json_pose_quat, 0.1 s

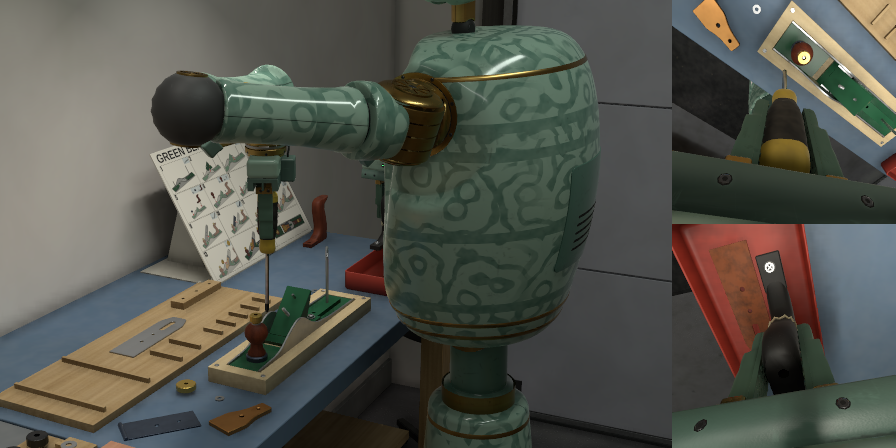R 346 -340 1016, 2 1 -100, 100 -2 2, 25. L 317 212 1146, 0 -1 -100, 41 -91 1, 29. Base. Camera -441 1504 1616, 42 -86 -30, -90 -44 0
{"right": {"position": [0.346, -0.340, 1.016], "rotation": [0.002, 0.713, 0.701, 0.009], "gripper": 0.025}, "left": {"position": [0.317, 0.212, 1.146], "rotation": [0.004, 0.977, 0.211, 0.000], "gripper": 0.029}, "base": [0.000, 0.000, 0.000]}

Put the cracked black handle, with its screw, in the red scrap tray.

{"right": {"position": [0.347, -0.339, 0.997], "gripper": 0.000}, "left": {"position": [0.317, 0.213, 1.146], "rotation": [0.003, 0.977, 0.211, 0.000], "gripper": 0.019}}
